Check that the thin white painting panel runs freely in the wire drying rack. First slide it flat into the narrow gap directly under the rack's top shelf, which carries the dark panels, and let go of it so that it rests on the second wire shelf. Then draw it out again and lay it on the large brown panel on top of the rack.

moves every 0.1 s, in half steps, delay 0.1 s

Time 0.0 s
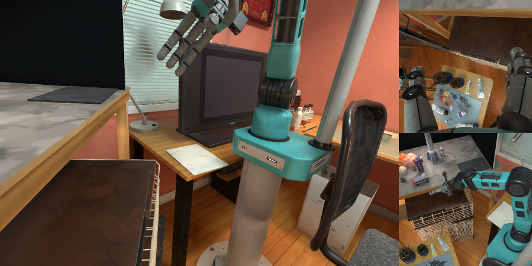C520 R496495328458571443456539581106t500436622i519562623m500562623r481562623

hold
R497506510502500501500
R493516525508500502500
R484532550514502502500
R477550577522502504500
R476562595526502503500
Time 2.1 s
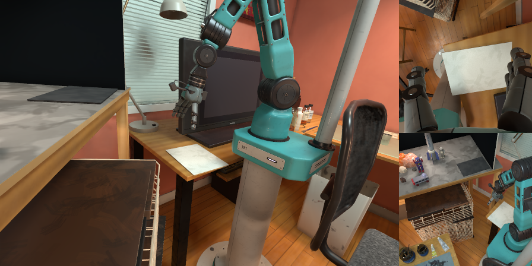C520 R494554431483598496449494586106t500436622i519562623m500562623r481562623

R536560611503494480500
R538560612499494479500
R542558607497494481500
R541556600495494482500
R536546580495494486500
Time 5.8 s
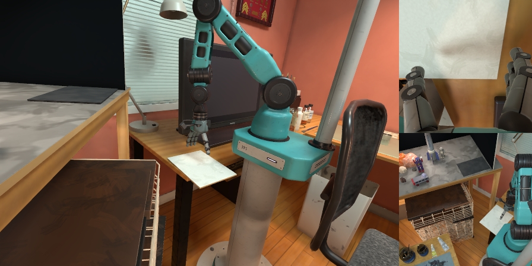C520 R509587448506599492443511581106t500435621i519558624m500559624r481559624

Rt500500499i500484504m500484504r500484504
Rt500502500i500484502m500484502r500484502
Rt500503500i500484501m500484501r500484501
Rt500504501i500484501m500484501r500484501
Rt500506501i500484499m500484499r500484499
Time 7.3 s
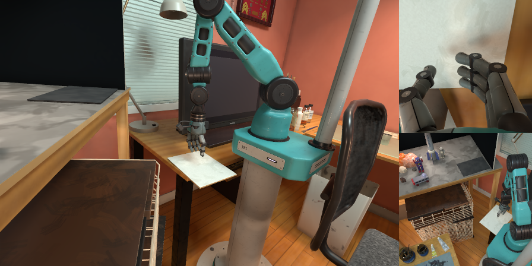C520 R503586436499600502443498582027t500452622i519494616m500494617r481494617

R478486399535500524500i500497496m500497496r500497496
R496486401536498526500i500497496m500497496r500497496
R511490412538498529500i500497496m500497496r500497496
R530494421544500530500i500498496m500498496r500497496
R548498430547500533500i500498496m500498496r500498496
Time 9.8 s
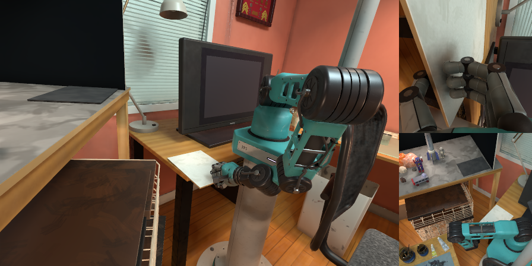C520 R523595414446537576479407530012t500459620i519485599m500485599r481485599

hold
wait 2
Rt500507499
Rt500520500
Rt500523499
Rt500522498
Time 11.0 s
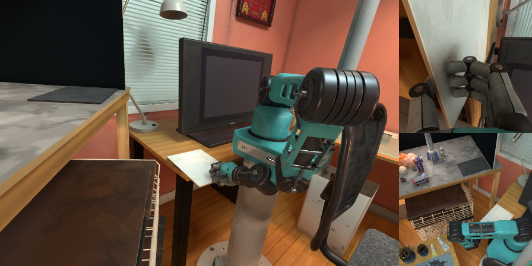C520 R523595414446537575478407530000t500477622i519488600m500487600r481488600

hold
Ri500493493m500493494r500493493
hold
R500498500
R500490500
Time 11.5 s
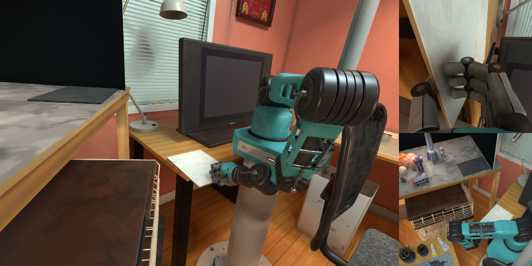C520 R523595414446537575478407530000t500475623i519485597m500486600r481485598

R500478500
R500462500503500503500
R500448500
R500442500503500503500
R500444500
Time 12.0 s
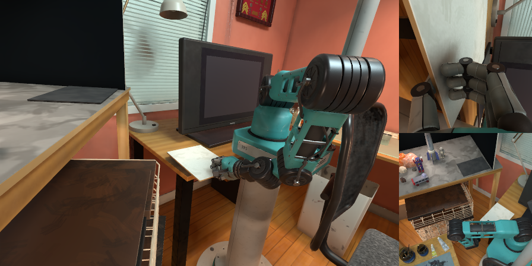C520 R523585414445536576479407529000t500475624i519484596m500485599r481484597

R500456500504500501500
R500470500504500501500
R500486500
hold
hold
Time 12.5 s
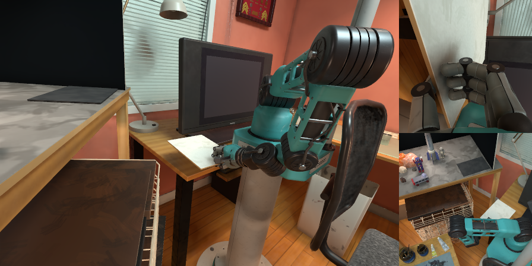C520 R523578414445534576480406528000t500476624i519484596m500485599r481484596

R496500484500492500500
R490500466500484500500
R484500444500470500500
R477500425500460500500
R474500418501456498500
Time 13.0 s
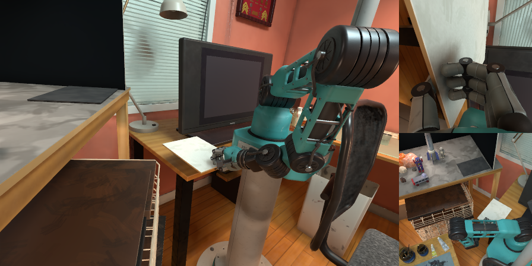C520 R519578403431535564474406524000t500476624i519484596m500485599r481484596

R473500416500456500500
R474500420499458502500
R475498425500460500500
R474498427500460500500
R472500428499460502500
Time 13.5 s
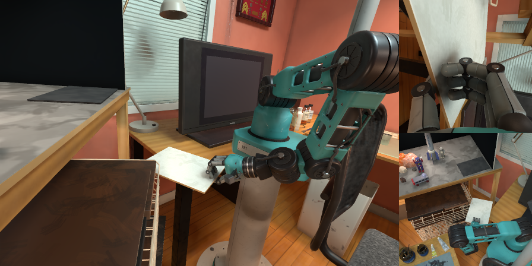C520 R512578383414536536466407513000t500476624i519484596m500485599r481484596

R469500430501462502500
R469498431501462502500
R464498432500464500500
R461500438500466500500
R456500447499470502500
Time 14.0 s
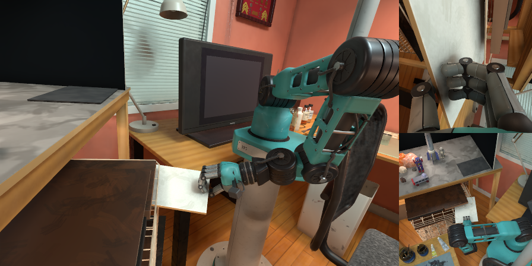C520 R503578363407536506464407501000t500475624i519484596m500485599r481484597

R454500454499474502500
R451498466498480501500
R452500477498488499500
R458502487500494500500
R465504491500496500500
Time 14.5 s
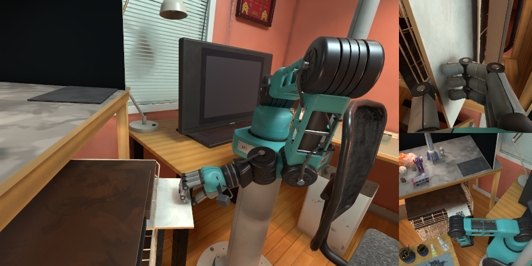C520 R490578353407536488464407495000t500475624i519484596m500485599r481484597

R476508496
R486512498501498498500
R494514498
R498510499
R500504500500500500500
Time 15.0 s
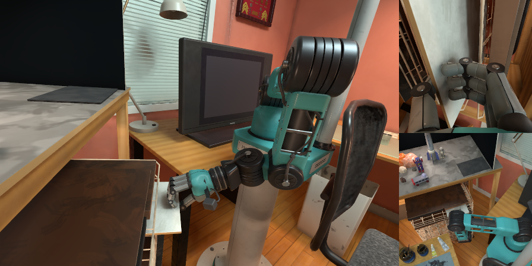C520 R486581352408538487463407494000t500475624i519484596m500485599r481484597

hold
hold
hold
Rt500496498i500503506m500500499r500502504
Rt500489498i500504507r500503506
Ri500505508r500504507
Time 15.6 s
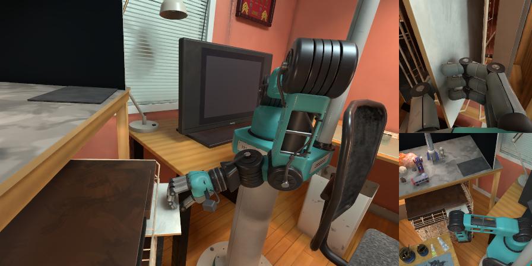C520 R486581352408538487463407494000t500472623i519485599m500485598r481485599

Rt500490497i500503504r500503504
Rt500490497i500499499r500500499
Rt500488497i500498497m500500501r500498497
Rt500492499i500497497r500498497
Rt500496500i500498498r500498498
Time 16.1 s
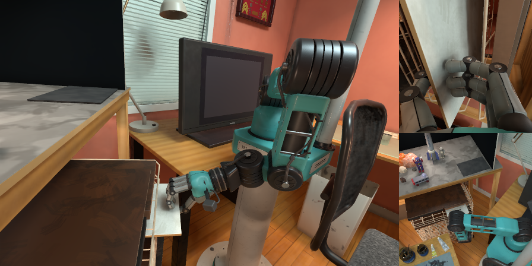C520 R486581352408538487463407494013t500457620i519486600m500485599r481486600

Ri500499498r500499498
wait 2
R508496502
R516492502
R532490505
R546492506
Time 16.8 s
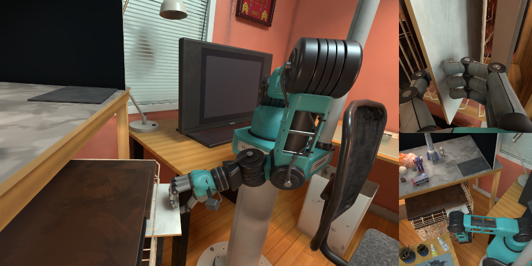C520 R488580353408538487463407494015t500456620i519485598m500485599r481485598

R546496506
R534498505
R518500503
R506500502
hold
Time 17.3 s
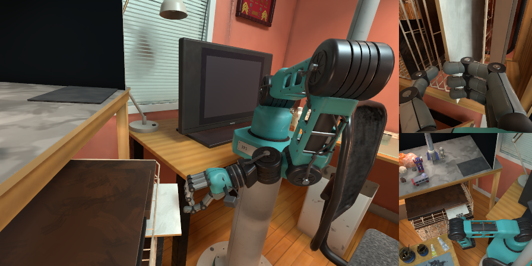C520 R497579354408537487463407494015t500456620i519485598m500485599r481485598

hold
R490502497
R478506496
R464508494499502502500
R456508494
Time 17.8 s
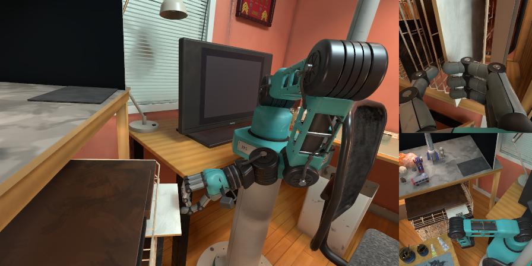C520 R493580353408537488463407494015t500456620i519485598m500485599r481485598

R458506495
R462506494498498499500
R474506495
R486506498
R494502498
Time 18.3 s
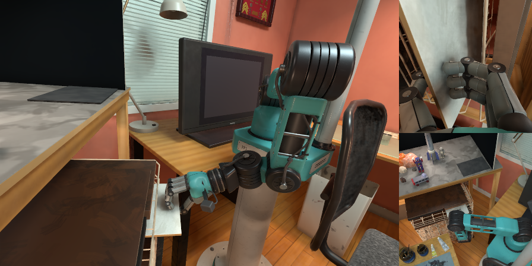C520 R484582352408537487464407495015t500456620i519485598m500485599r481485598

hold
Rr500500501
hold
Rt500504500r500500502
Rt500516500
Rt500523500
Rt500523499r500500501
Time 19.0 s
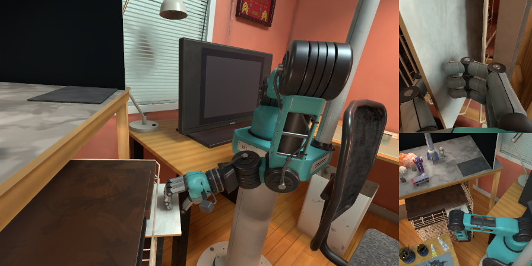C520 R484582352408537487463407495003t500467620i519485598m500485599r481485600

Rt500522497
Rt500522495r500499498
Rt500522495m500499499r500498497
Rt500522494i500498499m500497497r500496494
Rt500522494i500496497m500495495r500494492
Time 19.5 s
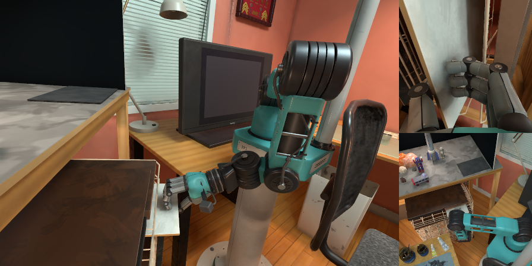C520 R484582352408537487463407495000t500477622i519487600m500487600r481488600

Rt500522494i500494496m500493494r500493491
Ri500493496m500493493r500493492
hold
hold
R500494500
R500488500501500502500
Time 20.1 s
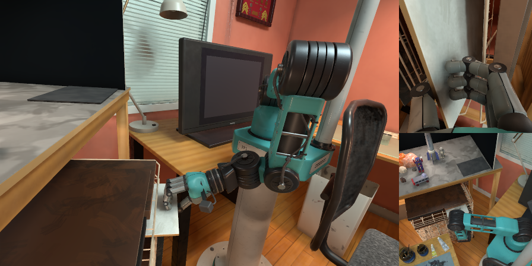C520 R484582352408537487463407495000t500476623i519487601m500486599r481485596

R500484500501500504500
R500484500499500504500
R500490500
hold
hold
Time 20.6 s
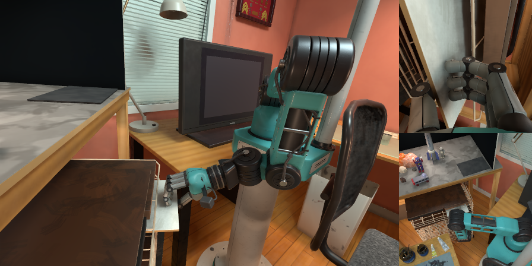C520 R484578352407536487465407495000t500475623i519486601m500485598r481485596

R508498502
R515498504501502498500
R529498508503504497500
R540498513503506497500
R549498519501514498500
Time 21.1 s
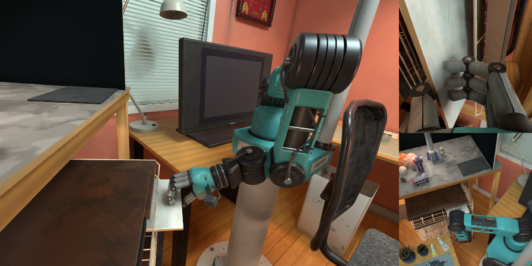C520 R489578353408538489463407494000t500475623i519486601m500485598r481485596

R553498525501522498500
R558498532502530499500
R560500539500540500500
R561500543499546502500
R560500547499550502500
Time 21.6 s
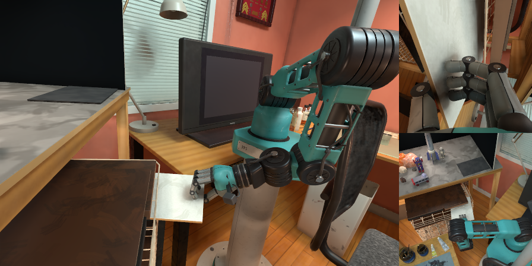C520 R505578363410539517461408506000t500475623i519486601m500485598r481485596

R558500547500554500500
R556500546500554500500
R553492543502552501500
R547480540502550501500
R536456528500544500500
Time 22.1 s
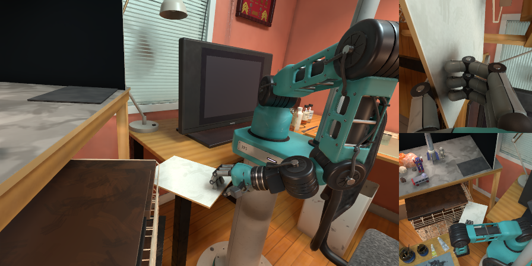C520 R519577375425539553467408522000t500475623i519486601m500485598r481485595

R522432516500532500500
R502420494500512500500
R481416472501494502500
R459432452501476502500
R443454441502462501500
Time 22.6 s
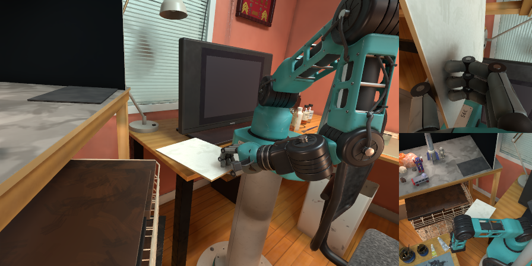C520 R521558374433540562470408526000t500475623i519486601m500485598r481484595

R436476437502454501500
R438492440501454502500
R453500452501464502500
R469502469501476502500
R483502485499486502500
